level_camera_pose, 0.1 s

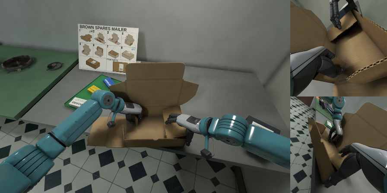R 136 512 307, -14 98 13, -63 -18 75, 96, tips 16 -8 124, 21 109 122, 4 103 125. L -47 561 400, 3 100 5, -92 5 -40, 0, tips 18 -38 124, 21 -53 125, 5 -50 123. Base. Head 0 45. Camera 1379, 0 70 71, 100 0 0
R534628327486598513437482575096t500500500i500500500m500500500 L488640350503600505408505460000t500500500i500500500m500500500 B500500500 E500500

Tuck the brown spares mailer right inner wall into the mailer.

R535628329481598509430481569079t500519503i500489503m500492501 L488644350503600505408504461000t499488496i499507497m499501500 E501500
